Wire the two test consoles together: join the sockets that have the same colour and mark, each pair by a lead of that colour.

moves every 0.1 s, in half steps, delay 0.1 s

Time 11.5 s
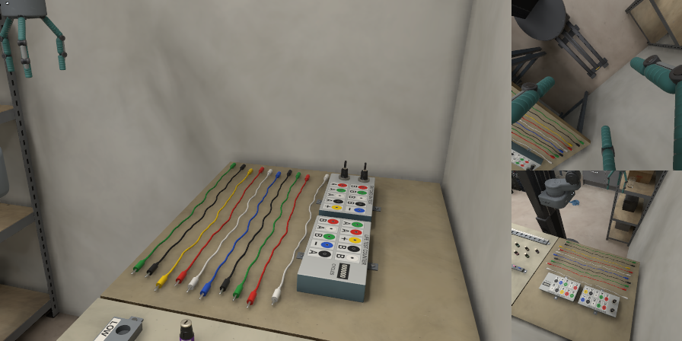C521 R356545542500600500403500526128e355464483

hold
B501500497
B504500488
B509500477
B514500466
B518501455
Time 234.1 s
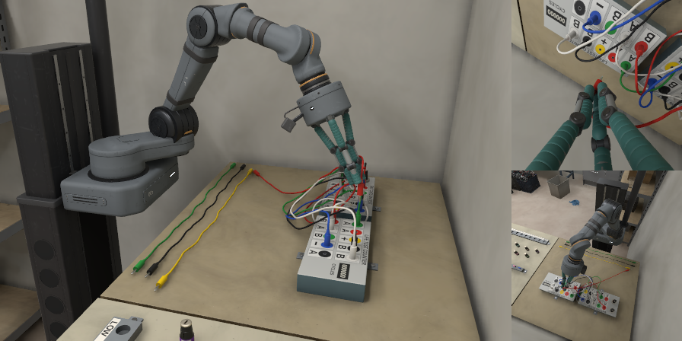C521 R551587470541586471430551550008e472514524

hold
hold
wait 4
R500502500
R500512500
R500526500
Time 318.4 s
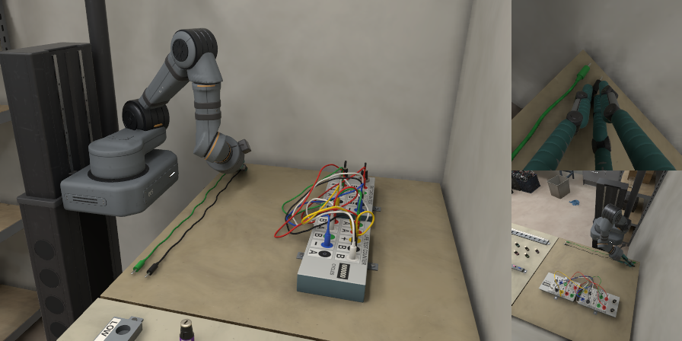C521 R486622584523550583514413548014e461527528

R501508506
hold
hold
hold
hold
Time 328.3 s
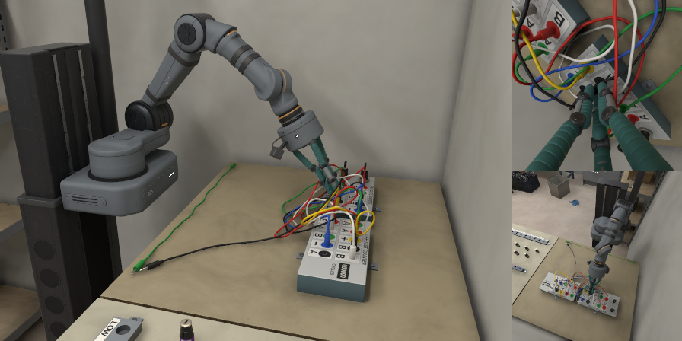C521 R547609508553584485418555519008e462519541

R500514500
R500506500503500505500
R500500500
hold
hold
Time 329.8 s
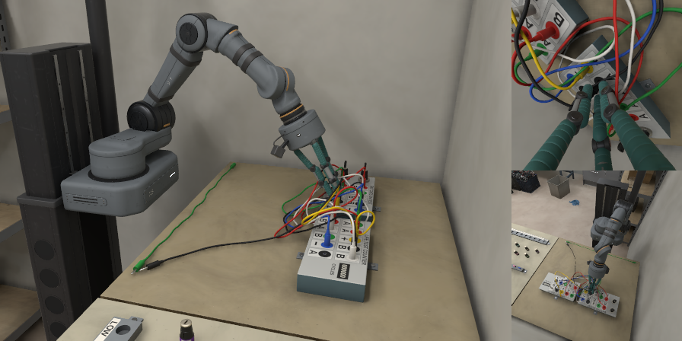C521 R547609508550585487417552520014e462519541

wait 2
R494488501
R488472503
R478450506
R470432509
R469414507
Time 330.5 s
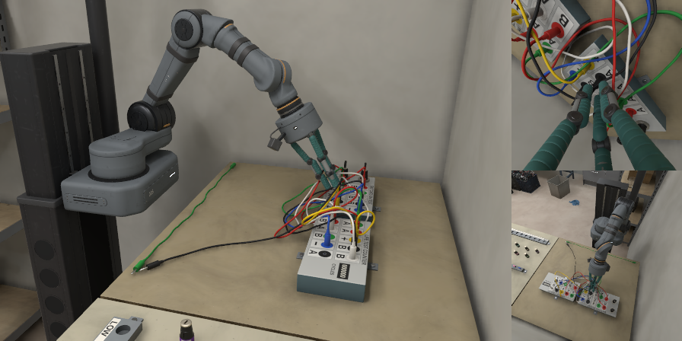C521 R544603509551585487417552520014e458516543

R468406501499498505500
R450422483496492521500
R430444465493486535500
R419470451491482543500
R412490443490480550500
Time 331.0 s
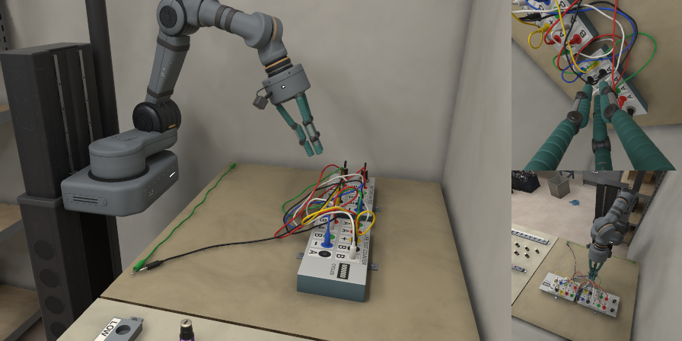C521 R532582507540591486410542513014e451510545

R411500441490478553500
R413504440490478553500
R411510441490478553500
R411516441489478551500
R412524443487478552500e529516483
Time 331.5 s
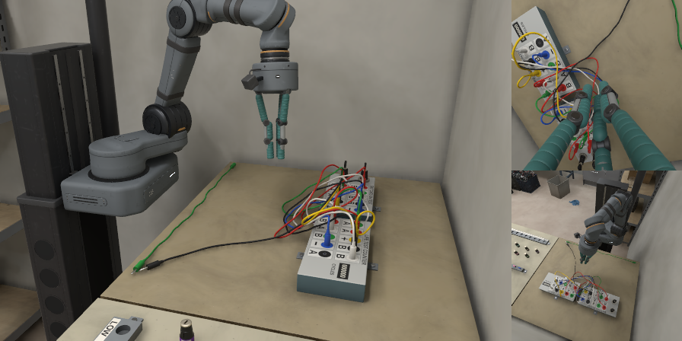C521 R508581491499598481400498491014e459510537

R412530443488478554500
R413540445490478553500
R417550443489478551500
R418560444488478549500
R423566449488478547500
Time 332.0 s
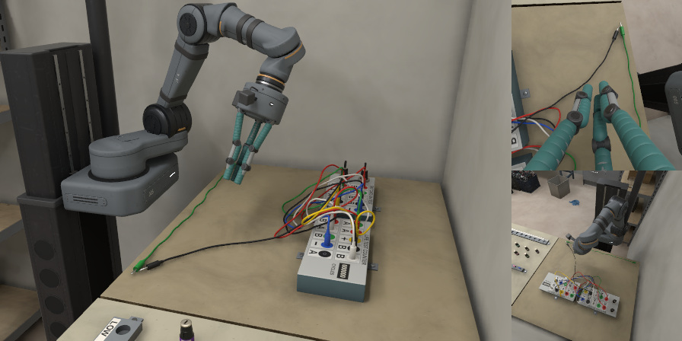C521 R484591476461586467416452475014e465514532

R424570450488480547500
R427574453489480544500
R435570457491482540500e535556469
R442560462493484535500e531558470
R459544474494488525500
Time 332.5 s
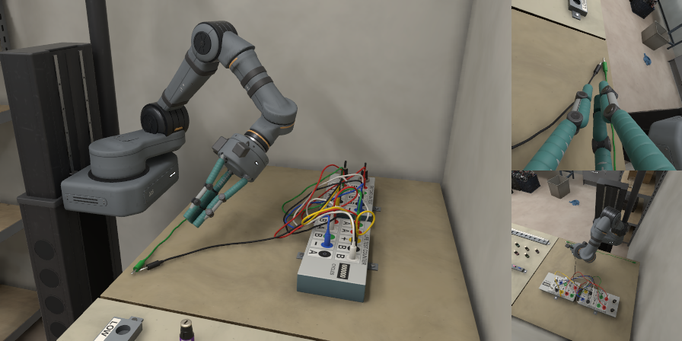C521 R464609463438560450448420468014e475525525

R475528485497492514500
R489516493500496507500
R496506498499498503500
hold
hold
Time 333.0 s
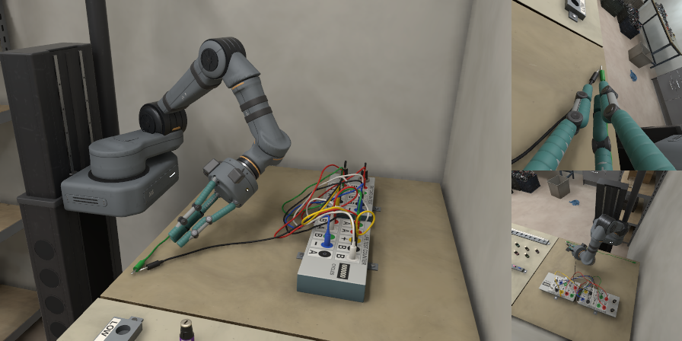C521 R458616458434550444462413468014e478532521

hold
hold
R494506494
R486512485500498500500
R476522475500496500500
R471528471
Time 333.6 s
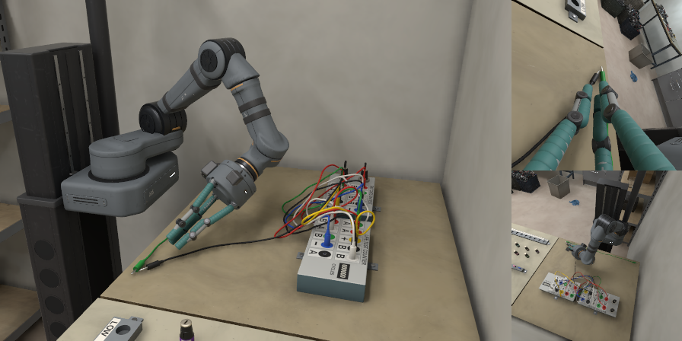C521 R456617457434550444462413468014e478532519

R477526477502498499500
R485518486
R489510490500498500500
R490506492
R494504494
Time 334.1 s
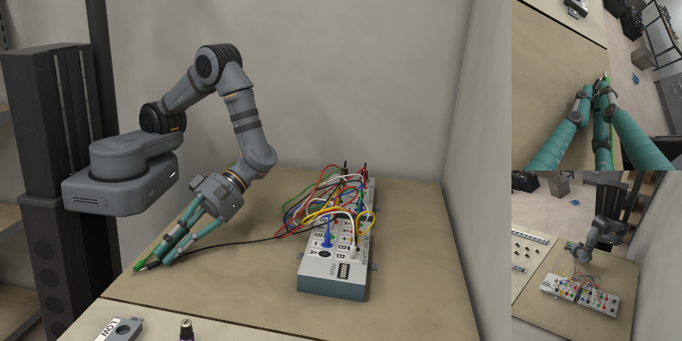C521 R451623452435550443462414467014e476535514

R498506497500500500486
R498506497
R497506495
hold
hold
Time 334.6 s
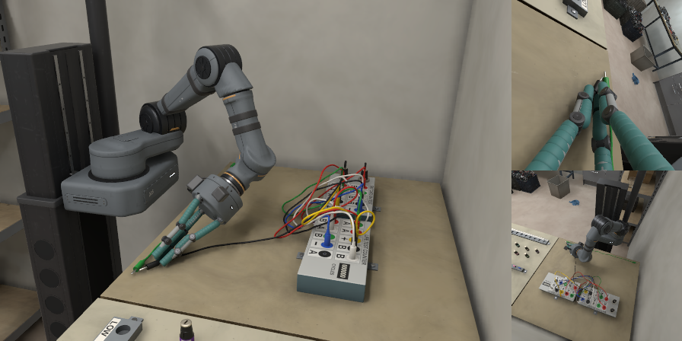C521 R450623451435550443463413467010e476535514

hold
hold
hold
hold
hold
hold
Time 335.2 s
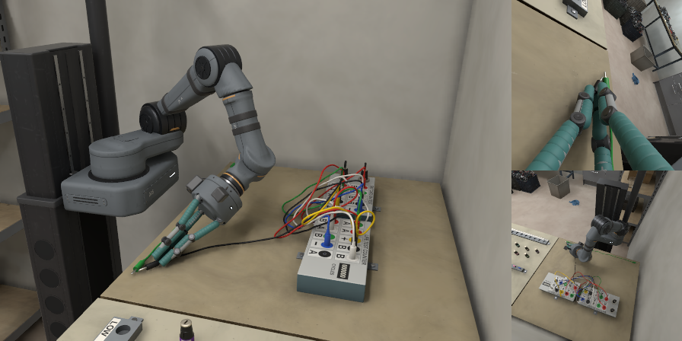C521 R450623451435550443463413467008e476535514

R501504497500500500510
R501504497500500500506
hold
hold
R500502500
R506494506
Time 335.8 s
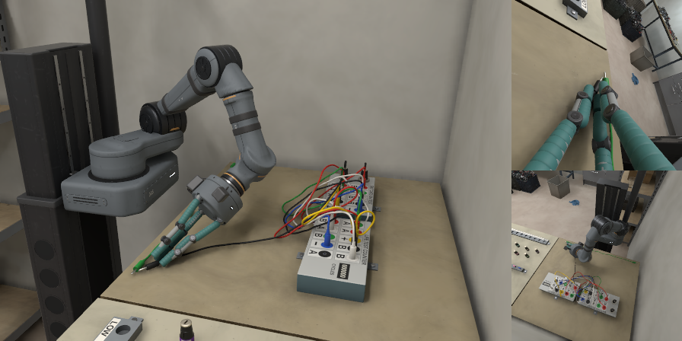C521 R450623451435550443463413467014e476536514

R508492509
R506498506
R497504499
R493504492
R491504493
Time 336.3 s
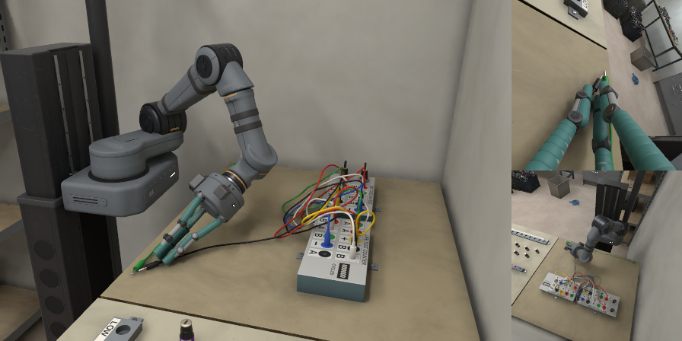C521 R451622452435550443463413467014e476535515

R495506496
R498506497500500500486
hold
R498506497
hold
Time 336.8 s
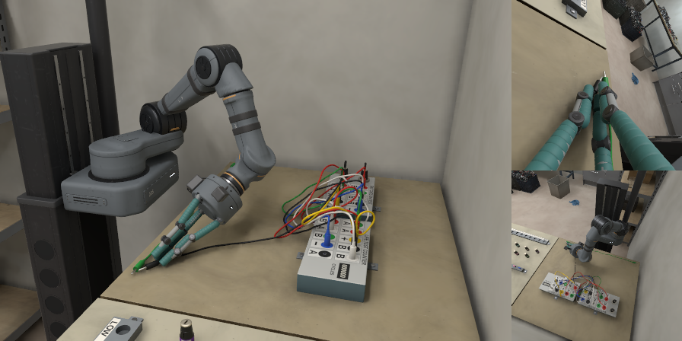C521 R450623451435550443463413467010e476535514

hold
hold
hold
hold
hold
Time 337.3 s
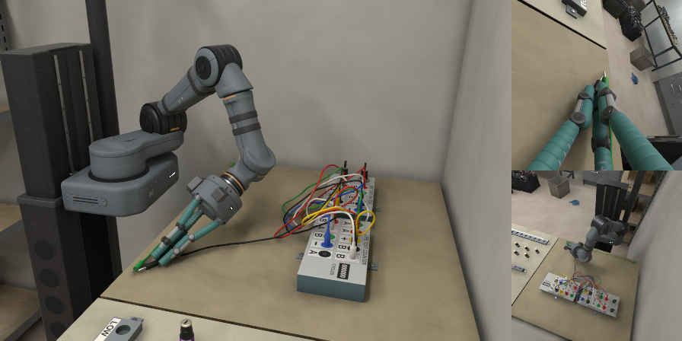C521 R450623451435550443463413467008e476535513

hold
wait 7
R498490497501502495500
R498472497500506488500
R500440500501512478500e454444525
R507416500504518467500
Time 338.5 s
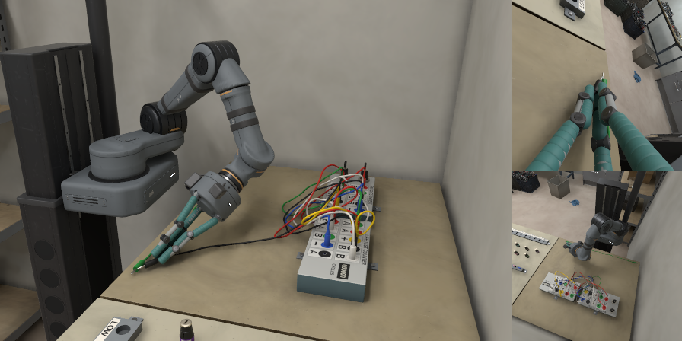C521 R449620451436553445458415468008e474532514

R521406499506526459500
R537410496506528455500
R555424495506530455500
R571438497504530453500
R588456496504530453500
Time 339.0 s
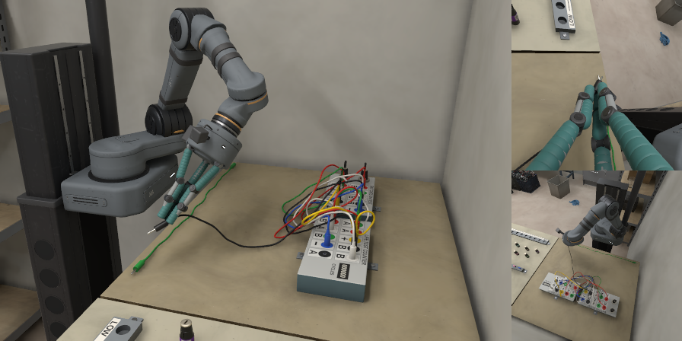C521 R457598450450577461424439478008e461515521

R601468493506528452500
R608474494505528450500
R611478494505530450500
R614480495505530450500
R615480494507528449500e510512478
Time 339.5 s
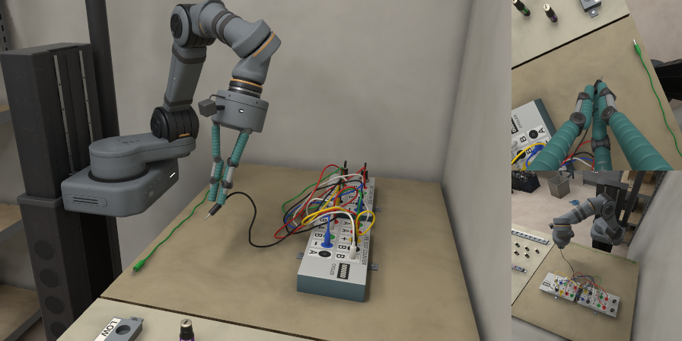C521 R484588449480595475402479501008e464514515

R615480497507528449500e509514483
R613478498504528449500
R615482497504530449500
R610488497505530450500
R596504496504526453500
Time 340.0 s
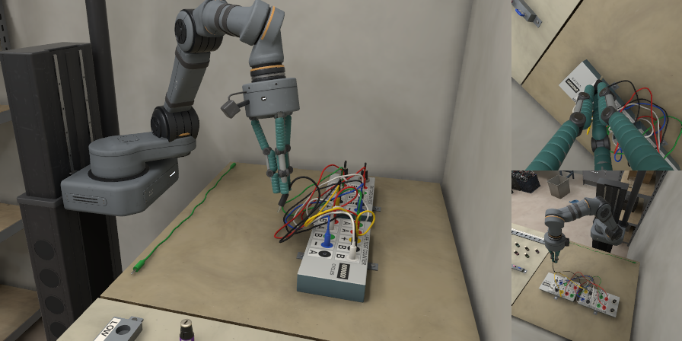C521 R514582448518596480407523528008e467516510

R576518499505524457500
R545528501504518467500
R519530500502512480500
R504522500
R501510502
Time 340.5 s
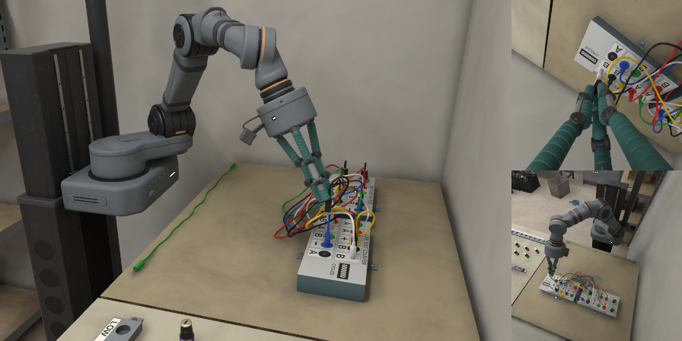C521 R531586447544587477426550545008e465519512

hold
R498502501500500500500
hold
R500500500
hold
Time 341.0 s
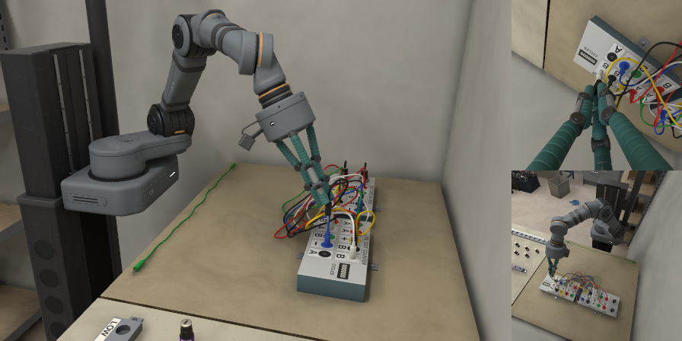C521 R531587447545586477427550546008e464519513

hold
hold
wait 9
R502512499
R502526496497500499500
R502544496
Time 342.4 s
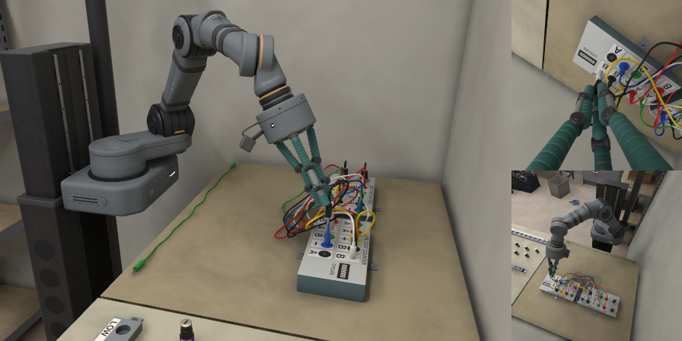C521 R531589447544587477426550546008e465519512

R502554499
R500548500
R500532500
R498514501
hold
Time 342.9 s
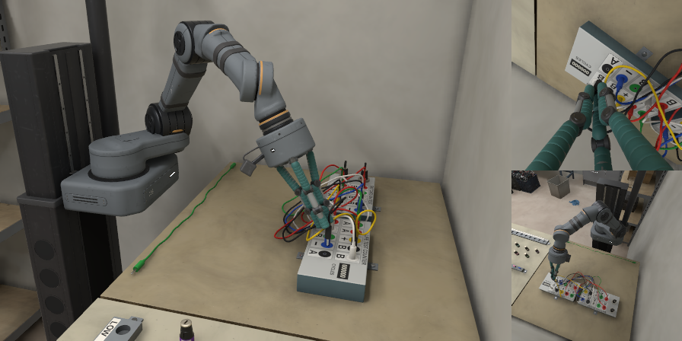C521 R532600447545586476427551545008e465522511

R500500500
hold
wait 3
R500510500
R499520498e499514498
R497522502
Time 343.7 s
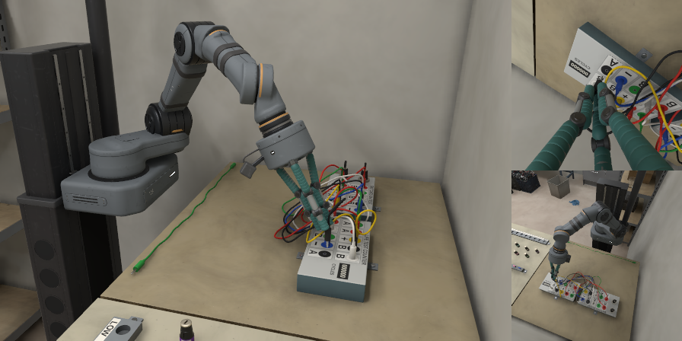C521 R531601447545586476427551545008e465523511

R496516505
R498514504
R499512503
R500512500
R500510500
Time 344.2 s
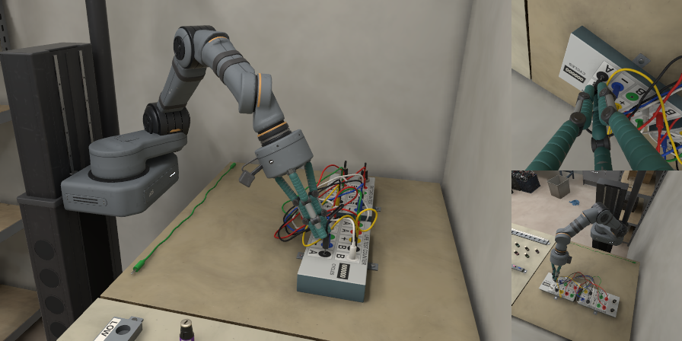C521 R531606447545586476427551545008e465525511

R500508500
hold
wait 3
R500512500
R500518500
R500526500
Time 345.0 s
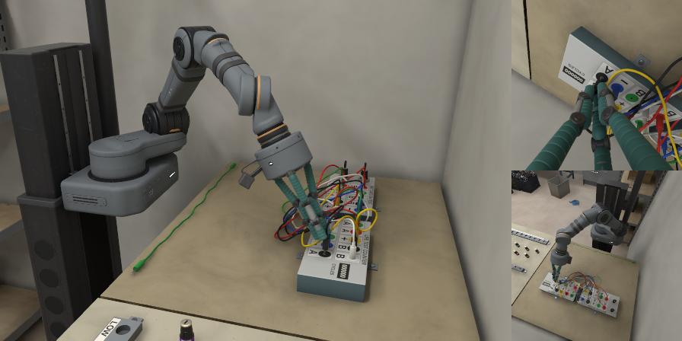C521 R531606447545586476427551545008e465525511

R500528500
R499532503
R501536502
hold
hold
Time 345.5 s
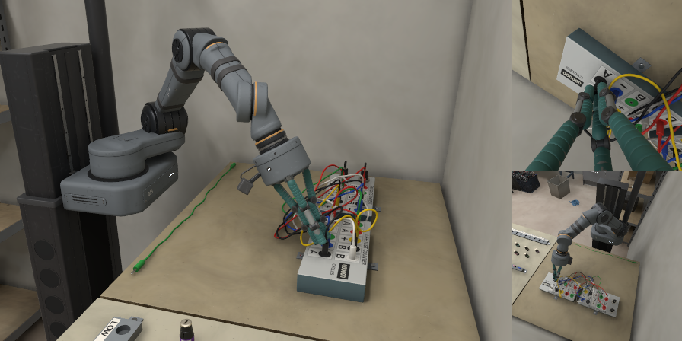C521 R531609447546585474428553544008e465526511

R501520502
R501514502
R501506502
R500500500
hold
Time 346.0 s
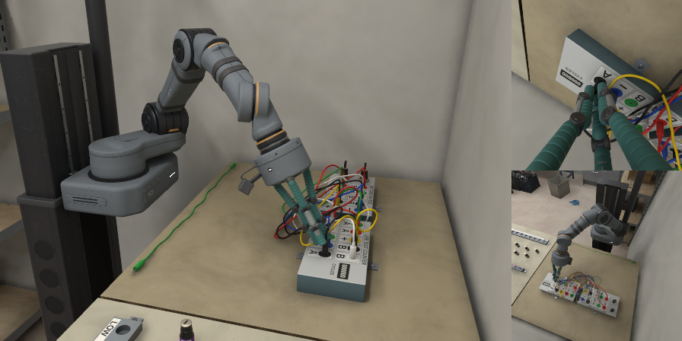C521 R531609447545586475427552545008e465526511

hold
hold
hold
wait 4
R501500502500500500510
R501500502500500500506
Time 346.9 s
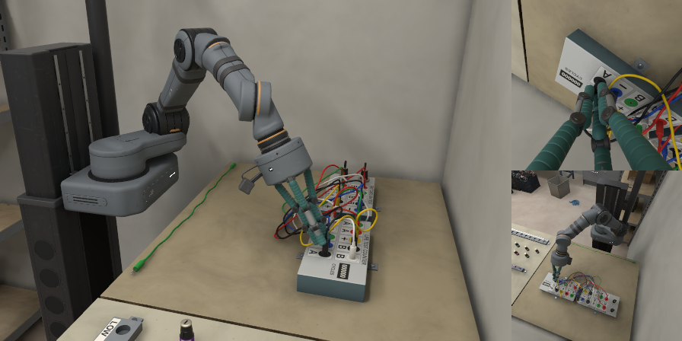C521 R531609447545586476427551545008e465526511

hold
hold
hold
hold
R494486501
R487470505
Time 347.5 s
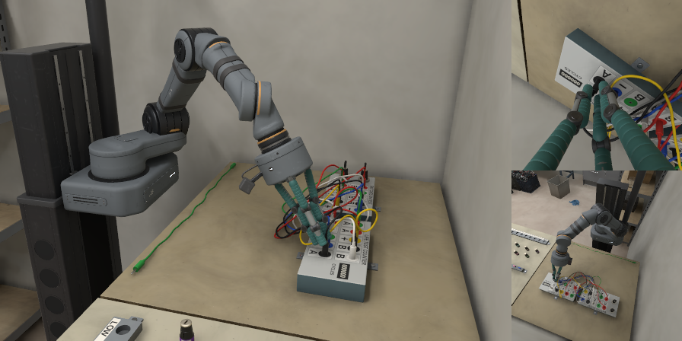C521 R531609448545586476427551545014e465526511

R478446511
R472424515
R470406516499498503500
R466402513498494508500
R449424512495482522500
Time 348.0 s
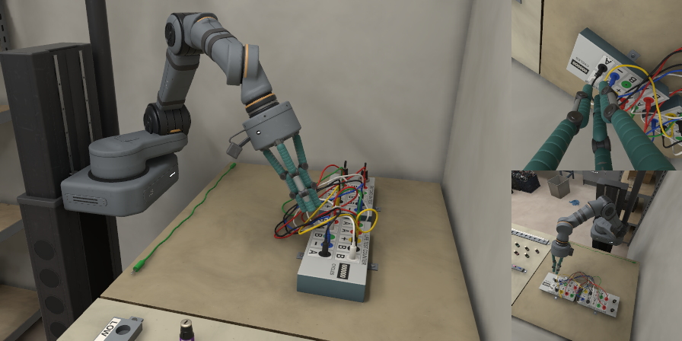C521 R524589451544586475426551544014e460518517

R432454511488470535500
R424480509484464543500
R425494508482464544500
R425500508483464545500
R426504509483464545500
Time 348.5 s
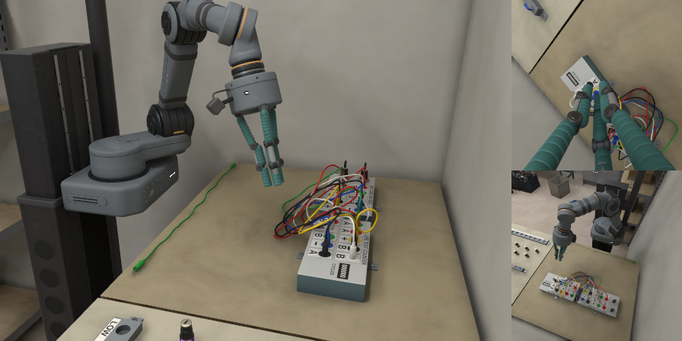C521 R506581454522594472405526514014e457512522

R426506509483464545500
R426510509483464545500
R428516508483462545500
R428520508483462545500
R429524510483464545500
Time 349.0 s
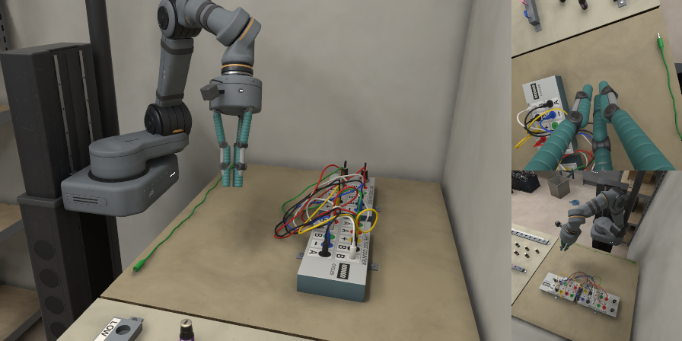C521 R486583456495591460403486479014e453510531

R429528510483464545500
R429536510483464545500e472504531
R429542510482464544500
R427550511482464544500
R430558512483464545500
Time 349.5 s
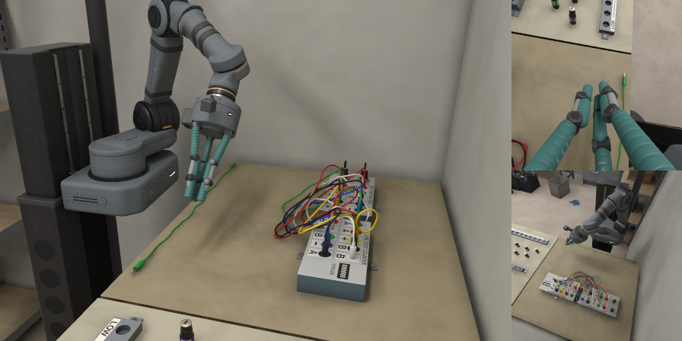C521 R466593459478577440429445456014e446510539

R433566512483464545500
R431570513484464543500
R436568513484464540500
R444562512487468536500
R460548510490476527500e521538473
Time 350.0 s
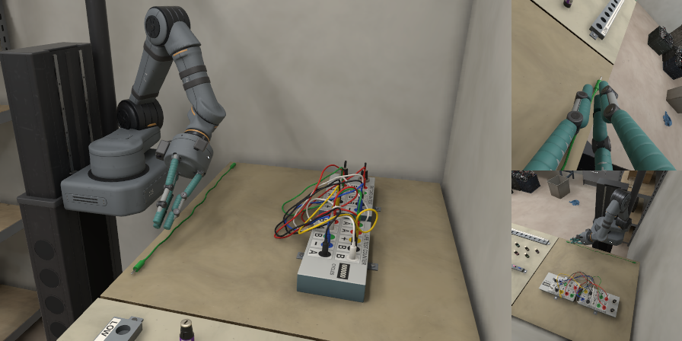C521 R448610461475556421472418450014e444515538

R476532507494486517500e529526478
R489516504498494508500
hold
hold
hold
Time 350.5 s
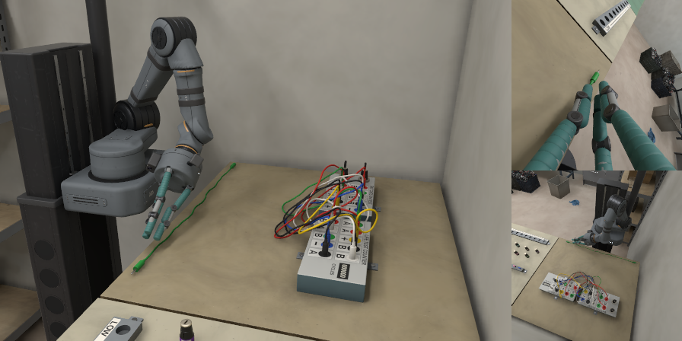C521 R443615463477550417486414452014e448521534

R498506489
R496514477
R493524465498500501500
R490528457
R493524465
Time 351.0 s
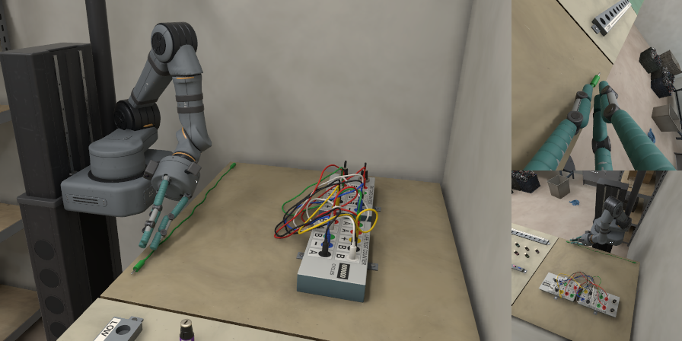C521 R442619457476550417487413452014e449524529

R495518480
R496510486e505508481
R497506488e504502484
R498506492e501502490
R499506498500500500486e501504497
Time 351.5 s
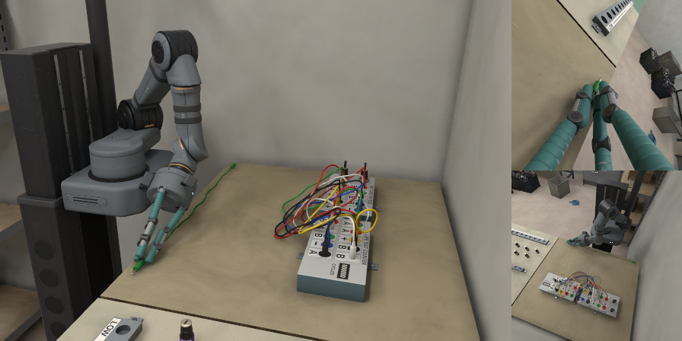C521 R440623451476550417487413452014e450528522

R499506498e501504497
Re503502493
hold
hold
hold
